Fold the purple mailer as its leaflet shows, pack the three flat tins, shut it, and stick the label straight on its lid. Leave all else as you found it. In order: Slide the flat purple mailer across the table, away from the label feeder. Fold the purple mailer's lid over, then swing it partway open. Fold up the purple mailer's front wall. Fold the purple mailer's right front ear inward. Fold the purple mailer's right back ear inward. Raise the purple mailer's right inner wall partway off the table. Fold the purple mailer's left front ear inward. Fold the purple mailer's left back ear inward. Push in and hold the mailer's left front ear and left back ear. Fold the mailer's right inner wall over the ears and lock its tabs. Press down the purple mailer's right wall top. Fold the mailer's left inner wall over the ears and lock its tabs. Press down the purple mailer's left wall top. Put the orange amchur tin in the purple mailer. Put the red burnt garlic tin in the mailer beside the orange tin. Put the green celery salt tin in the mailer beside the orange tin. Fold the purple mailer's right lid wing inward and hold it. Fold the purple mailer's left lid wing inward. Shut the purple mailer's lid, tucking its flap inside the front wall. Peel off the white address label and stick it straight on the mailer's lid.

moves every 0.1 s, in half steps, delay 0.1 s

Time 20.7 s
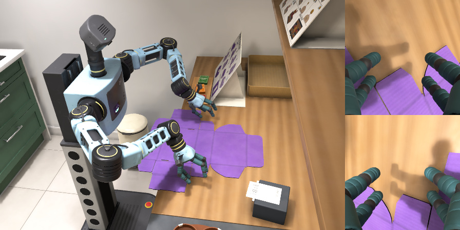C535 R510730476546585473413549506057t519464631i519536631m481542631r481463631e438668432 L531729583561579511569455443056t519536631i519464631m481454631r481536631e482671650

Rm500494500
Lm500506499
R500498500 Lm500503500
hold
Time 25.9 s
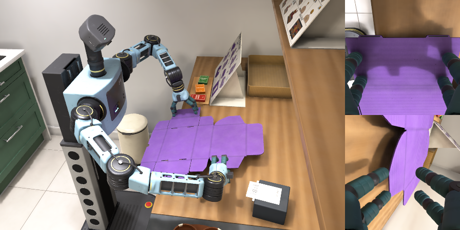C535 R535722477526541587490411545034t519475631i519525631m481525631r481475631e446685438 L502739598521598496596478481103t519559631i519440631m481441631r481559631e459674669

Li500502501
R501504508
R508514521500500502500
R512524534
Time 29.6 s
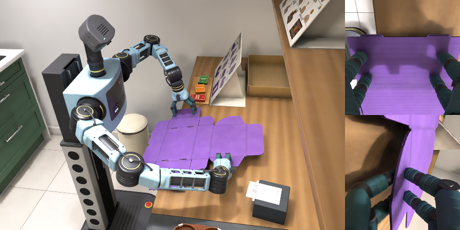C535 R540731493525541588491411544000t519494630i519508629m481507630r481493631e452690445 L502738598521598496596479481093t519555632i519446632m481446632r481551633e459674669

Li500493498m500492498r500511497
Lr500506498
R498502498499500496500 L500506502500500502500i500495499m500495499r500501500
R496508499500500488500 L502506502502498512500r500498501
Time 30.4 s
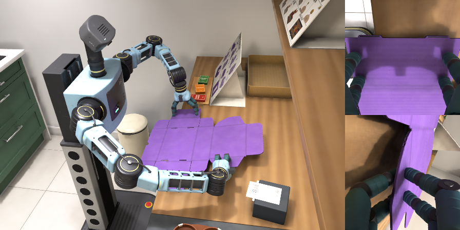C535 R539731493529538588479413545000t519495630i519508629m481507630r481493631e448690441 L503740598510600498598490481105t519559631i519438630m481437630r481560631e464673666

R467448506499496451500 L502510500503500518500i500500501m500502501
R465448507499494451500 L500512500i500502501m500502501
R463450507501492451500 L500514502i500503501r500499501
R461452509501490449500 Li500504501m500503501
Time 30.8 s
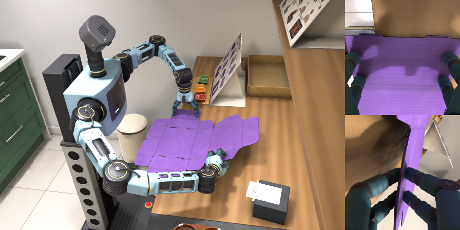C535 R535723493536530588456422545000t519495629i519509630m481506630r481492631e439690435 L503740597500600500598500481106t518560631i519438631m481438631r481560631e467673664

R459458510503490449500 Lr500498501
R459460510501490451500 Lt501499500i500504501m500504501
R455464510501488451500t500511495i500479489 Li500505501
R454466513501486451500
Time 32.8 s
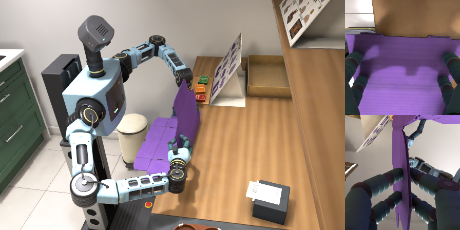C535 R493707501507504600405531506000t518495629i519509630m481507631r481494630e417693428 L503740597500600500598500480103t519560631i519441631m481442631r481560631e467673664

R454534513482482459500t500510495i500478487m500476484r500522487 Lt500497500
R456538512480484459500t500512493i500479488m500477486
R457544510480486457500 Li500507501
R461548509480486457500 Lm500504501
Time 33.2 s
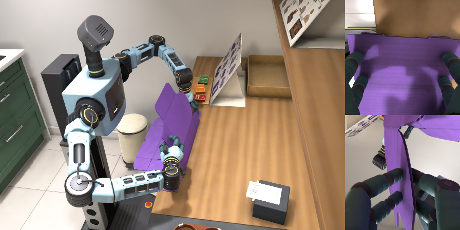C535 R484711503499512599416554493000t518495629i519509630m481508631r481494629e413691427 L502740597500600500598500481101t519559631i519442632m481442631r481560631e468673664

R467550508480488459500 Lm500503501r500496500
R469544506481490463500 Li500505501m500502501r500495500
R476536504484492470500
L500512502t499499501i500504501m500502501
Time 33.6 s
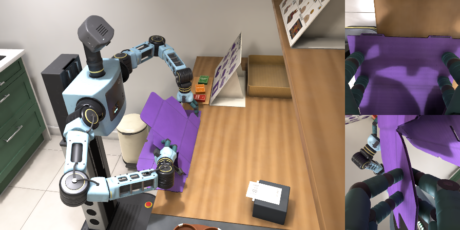C535 R478717504497522598431570482000t518495629i519509630m481508631r481495629e409688426 L503740598500600500598500482099t519558631i519442631m481442631r481558631e467673664

Lm500501501
R502508498496500499500 Li500503501r500498501
Lt498499500r500499501
Lm500500501r500500501
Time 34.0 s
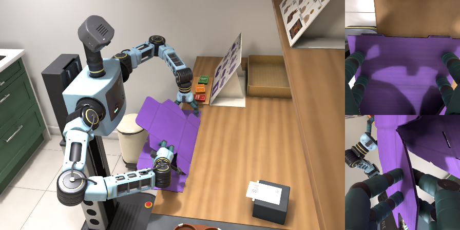C535 R476719505497525597436574479000t518495629i519509630m481508631r481495629e409688426 L503740598500600500598500482099t519558632i519443631m481443632r481557631e467673664

R506504497499500504500 Lt498500500i500502501
R517494495503504516500 Lt499500500r500501500
R531484492509508529500 Li500501501m500499500
R543474490514510540500 Lt500501500r500502500
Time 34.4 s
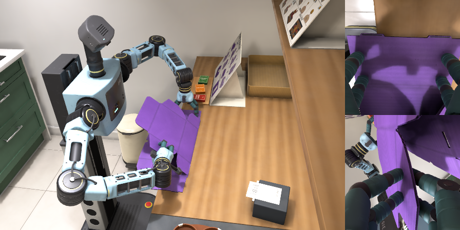C535 R477718505497524597434572480000t518495629i519509630m481508631r481495629e410689426 L503740598500600499598500482099t518558631i519443632m481442632r481557632e467673664

R549470489517512546500 Li500501500m500499499
R551472489517514548500m500475485r500520489e528512507 Lt501501500m500498499r500502500
R553474488517516548500 Li500500499r500502500
R553478490517518548500 Lr500502500
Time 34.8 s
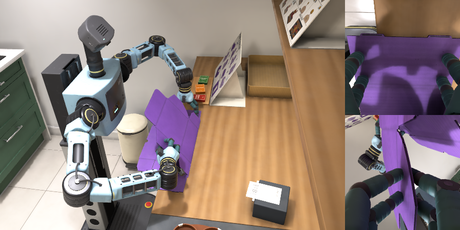C535 R484713503498514599418556490000t518495629i519509630m481508631r481495629e414691427 L503740598500600500598500482100t518559631i519442631m481442632r481558632e467673664

R553480490515520548500 Lm500498499r500503500
R553484490515520548500 Li500500501
R553486490513520548500 Lm500498499r500503499
R553490490513520548500 Li500499501
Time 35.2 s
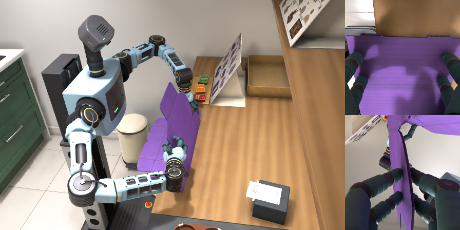C535 R492709501505505600406534503000t518495629i519509630m481508631r481495629e417693428 L503740597500600499598499481101t518559631i519442631m481441631r481558632e467673664

R553492490511522549500 Lt500501500m500498500r500503499
R551496490509522549500
R551498490507522550500
R549500491507522548500
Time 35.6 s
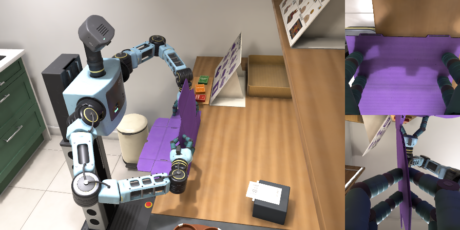C535 R500707500515500599401509515000t518495629i519508630m481508631r481495629e419694429 L503740597500600500598500481101t519559631i519441631m481440631r481560631e468673664

R549502491507522548500
R547502491506522546500 Lt500502499i500499500
R543502492504520544500 Lm500501500
R530500496504514532500
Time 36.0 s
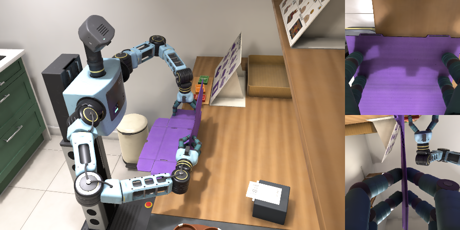C535 R508707498525501597405483525000t518495629i519508630m481508631r481495629e421693429 L503740597500600501598500481102t518559631i519441631m481439631r481560631e468673664

R516500499
R506500501499504508500 Lt501501500r500501499
R502500500
Lm500501501
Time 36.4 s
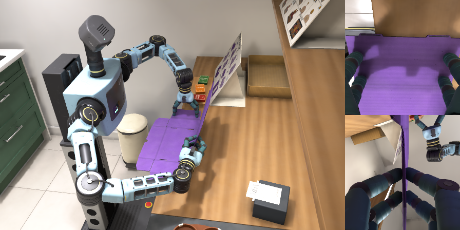C535 R511707498530502595408473529000t518495629i519508630m481508631r481495630e421693429 L503740597500600500598500481104t519561631i519441631m481440631r481560631e468673664

Lt500499500i500499499m500502501
Rt500507497i500490495m500488494r500511494
Rt500499500i500499500m500501500r500501500 Lt500499501r500500501
Rt500498500i500502500m500502500r500498500
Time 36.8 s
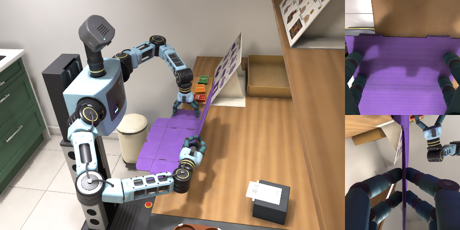C535 R512707497530503595408473529000t518494629i519509630m481509631r481494630e421693429 L503741597500600500598500481104t519561630i519440631m481439631r481560630e467673664

Rt500496500i500504500m500504500r500496500 Lt500498501m500503501
Rt500489500i500511500m500511500r500488500
Rt500477501i500524500m500525499r500473500 Lr500499500
Rt500469502i500530501m500531500r500468501 Li500500501
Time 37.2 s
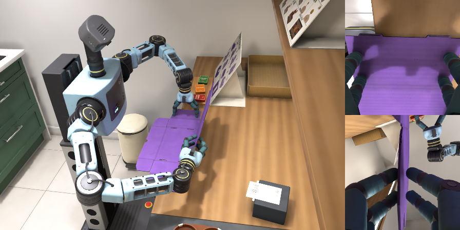C535 R512707497530503595408473530019t518483630i519518630m481518631r481483630e421693429 L503740597500600500598500481104t519560631i519440630m481439631r481560631e467673664

Rt500475501m500524500 Lt500498501m500504501
hold
hold
Lt500497500
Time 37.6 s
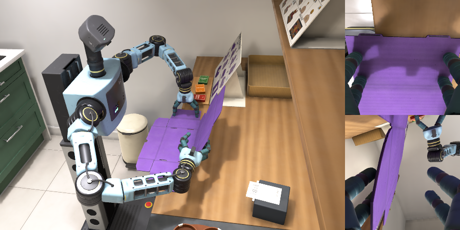C535 R512707497530503595408473530067t518458631i519541631m481541631r481459631e421693429 L503740597500600500598500481104t519560631i519440631m481440631r481560631e467673664

Lm500504501
R503500493501502504500 Li500501500
R508502476500504512500 Lt499497501r500499501
R508502454501506514500 L498502502m500505501
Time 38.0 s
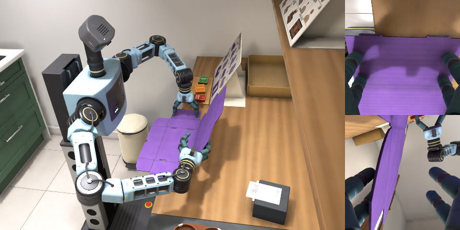C535 R512707496530504595409471530068t518458631i519542631m481542631r481458631e421693429 L503740597500600500598500481103t519559631i519440631m481440631r481560631e467673664

R499500431501506514500 L498488502
R486496423493504507500 L498466502500496500500
R468488427480500502500 L498444502500492500500m500503501
R457482443469498496500 L496430499500482500500t501501500m500498500
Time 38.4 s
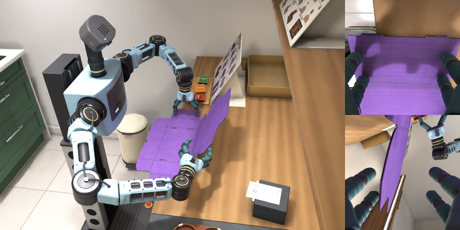C535 R511707485533508594412467533068t518458631i519542631m481542631r481458631e418689427 L503736598500600500598500482100t518557632i519441631m481444632r481559632e467672665

R454478462460498493500 L493426497500472500500t501502499
R458478479456496492500 L493428497500462500500m500497499r500500499
R460480491453496490500 L495430497500456500500
R461478497451496491500 L495434497500454500500
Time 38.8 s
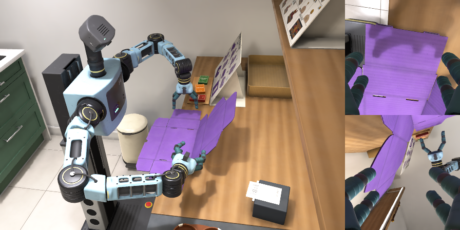C535 R504704480532529590410479539068t518458631i519542631m481542631r481458631e410681424 L502725597500600500600500501102t519559631i519441631m481441631r481559631e466669665

R459478499451496491500 L495436495500454500500r500501500
R459478499453496490500 L493436495500454500500
R457478500453496490500 L493436495500454502500
R459478499453494490500 L493436497500454502500
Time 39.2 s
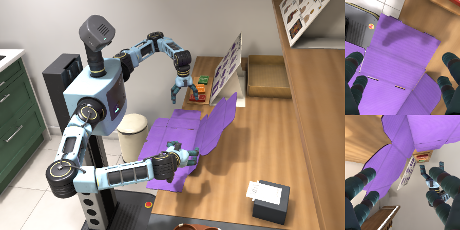C535 R498701479533550580409494541068t518458631i519542631m481542631r481458631e404674424 L502714596501600500596499526102t519559631i519441631m481441631r481560631e467667664

R459478499451494491500 L495436497500454500500
R460480501451496491500 L495440497500456500500
R458480502453496490500 L495446497500460500500
R460480501454496492500 L495458497500470500500
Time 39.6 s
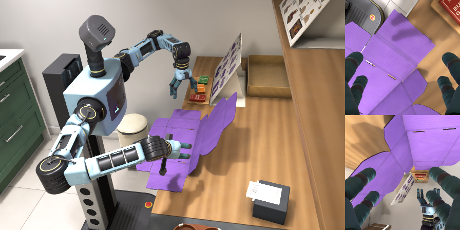C535 R492699479534568565408510538068t518458631i519542631m481542631r481458631e399670424 L501704596500600500587500550102t519559631i519441631m481441631r481560631e468664663

R461480499456496492500
R469484500464498494500
hold
hold
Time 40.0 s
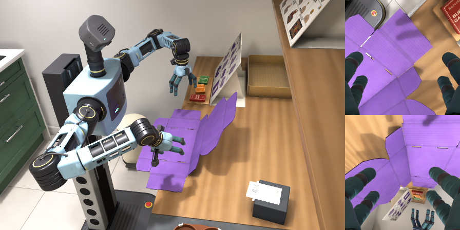C535 R487696478536579550408521533068t518458631i519542631m481542631r481458631e396667424 L501701595501600500583500556102t519559631i519441631m481441631r481560631e469663663

hold
hold
B499500500
B491501500
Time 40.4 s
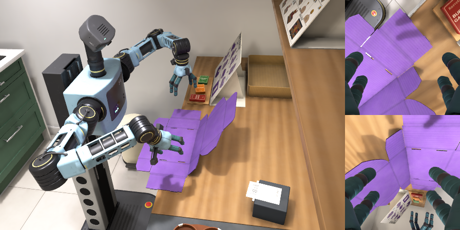C535 R486696478536579550408521533068t518458631i519542631m481542631r481458631e396667424 L501701595500600500583500556102t519559631i519441631m481441631r481560631e469663663

B476502500
B460504500
B449505501
B446505501
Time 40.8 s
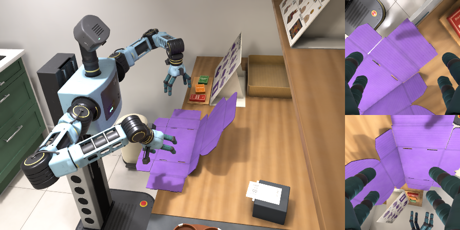C535 R473696482536579550408521533068t518458631i519542631m481542631r481458631e382667428 L487701599500600500583500556102t519559631i519441631m481441631r481560631e455663667

B450504501
B461504500
B477502500
hold
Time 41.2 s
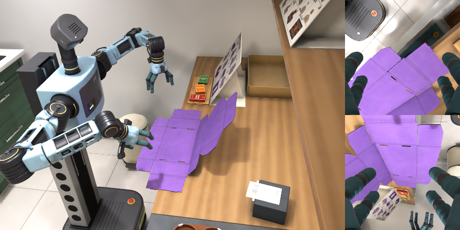C535 R456696487536579550408522533068t518458631i519542631m481542631r481458631e367668433 L470701604501600500583499556102t519559631i519441631m481441631r481560631e439663671

hold
hold
R498500500
hold
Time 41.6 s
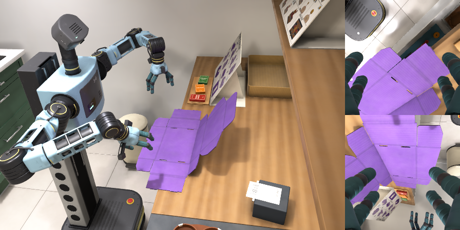C535 R458697487536579550408521533068t518458631i519542631m481542631r481458631e367667433 L472702603500600500583500556102t519559631i519441631m481441631r481560631e439663671

hold
hold
hold
R504514520489500504500 L509504484500492500500t500493500i500506500m500506500r500494500
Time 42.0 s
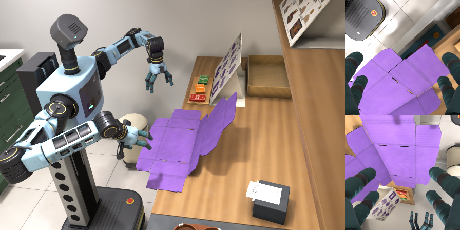C535 R457696487536579550408521533068t518458631i519542631m481542631r481458631e367667433 L471701604501600500583500556102t519559631i519441631m481441631r481560631e439663671

R504528542477498508500 L518508466500482498500t500487500i500512500m500512500r500488500
R510552577458498516500 L535514439497468496500t500487500i500512500m500512500r500488500
R516570601445500520500 L554522415497456494500t500487500i500512500m500512500r500489500
R518584619436502518500 L566528394495446495500t500488500i500512500m500512500r500489500
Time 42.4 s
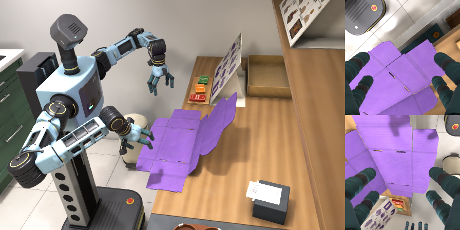C535 R458704496528589535406519528068t518458631i519542631m481542631r481458631e384676432 L476703596502600500574499567077t519545631i519453631m481453631r481548631e446662665

R513590626435502510500 L574532383495440493500t500494500i500511500m500511500r500488500
R496594623442504496500e675554592 L575532374495438493500t500495500i500505500m500505500r500496500
R479596616452504484500e632548588 L572532373494436491500i500504500m500504500r500495500
R464594602464502472500e594546582 L569538376494440491500t500497500i500503500m500503500
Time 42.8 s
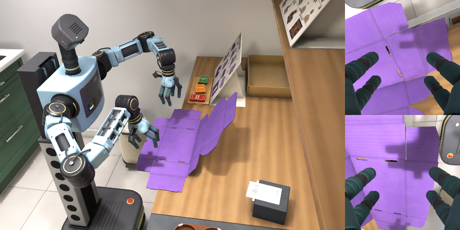C535 R459719515526596504406525523068t518458631i519542631m481542631r481458631e414687445 L489708576504600499548499588060t519537631i519461631m481461631r481540631e458662648

R458590591474502468500e575538576 L561548381494448491500t500493499i500510499m500511499r500490499
R460574572482500469500e558520562 L550564395495460493500t500498500i500503500m500503500r500497500
R469554554489500476500e546502549 L538576410495472495500t500501500i500499500m500499500r500499500
R479532532e526496530 L525586426
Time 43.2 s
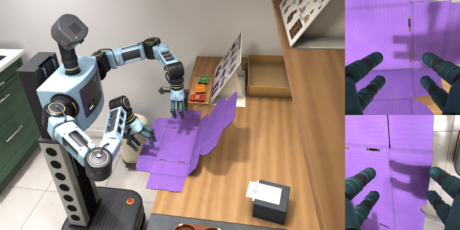C535 R454732527542590491412543519068t518458631i519542631m481542631r481458631e425691456 L498718559507600499524499597052t519534631i519466631m481467631r481534631e465664630

L517586440i500497500m500497500r500502500
R493506505500500498500 L510574453
L504558467
L503534481
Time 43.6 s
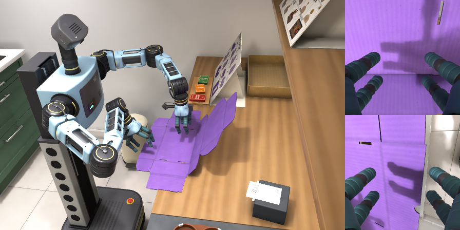C535 R453734529544589491413545519068t518458631i519542631m481542631r481458631e427691458 L500730550507600499521500598056t519536631i519463631m481464631r481536631e466670621

hold
hold
L498500500500500498500
hold
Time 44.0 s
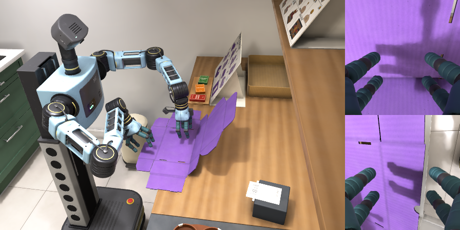C535 R453734529544589491413545519068t518458631i519542631m481542631r481458631e427691458 L501732549508600498521500598056t519536631i519463631m481464631r481536631e466671620

hold
hold
hold
R500500500
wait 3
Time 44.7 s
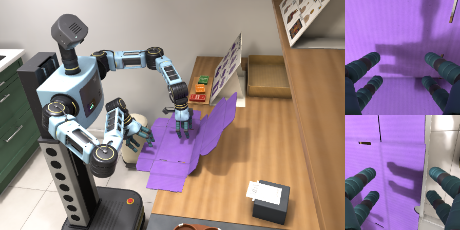C535 R453734529544589491413545519068t518458631i519542631m481542631r481458631e427691458 L501732549509600498521500598056t519536631i519463631m481464631r481536631e466671620

R502518500 L496516503
R506536499 L496532503
R514552497499500496500 L496542503
R520552496499500492500 L498540500
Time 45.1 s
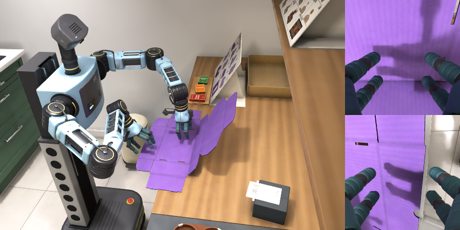C535 R454739529545589490413546519068t518458631i519542631m481542631r481458631e426693458 L500736549508600498521500598056t519536631i519463631m481464631r481536631e466673620

R530532495497500484500 L498532500
R533506494494500479500 L496526501
R528476495 L496518501
R520456496
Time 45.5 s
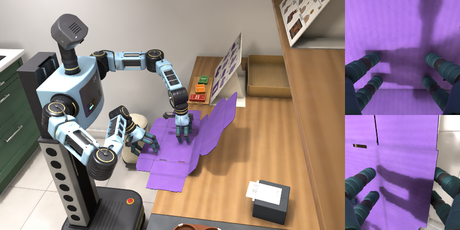C535 R459742528552584488418554518069t518458631i519543631m481543631r481458631e426693458 L500740549509600498521500598056t519536630i519464631m481464631r481536631e466674620

R518440497500500502500 Lt500500501
R524432496502500512500m500498500
R535432493506500521500i500496500m500496500
R547434491507500527500i500495500m500495500 Li500499501
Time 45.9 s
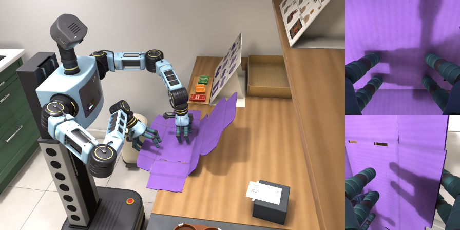C535 R462732527549586489415550518072t518458631i519546631m481546631r481458631e427689457 L500740549508600499521500598056t518536631i519464630m481464631r481536631e466674619

R557444488508500533500i500494500
R567454486508500535500m500494500 Li500499502
R573470487509500537500i500495500
R577482486509500537500i500494500
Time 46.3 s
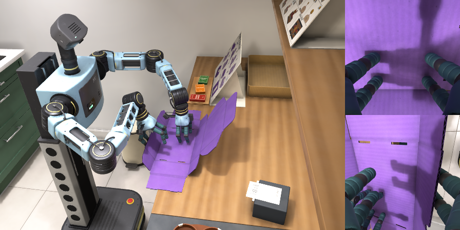C535 R471726525532594493408533520070t518458631i519544631m481544631r481458631e428685458 L500739549508600498521500598056t518536631i519464631m481464631r481536631e466674619

R579496486508500533500m500494500 Lt500500501
R576506484507500527500
R568516485505500517500i500493500m500493500
R561520487504500509500
